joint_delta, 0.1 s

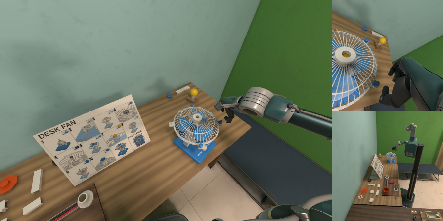R joints 30 87 -42 123 48 -60 54, 463 -358 237, -1 -9 -100, 99 -15 0, 17, tips 17 24 107, 17 69 108, 6 43 74, -10 40 66, -21 39 60. Torso joints 804. Base. Camera 128 -20 723, 65 -12 -75, -19 -98 0

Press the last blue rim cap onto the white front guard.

R500499500499500500499500t500500500i500500500m500500500r500500500l500500499 B500500500
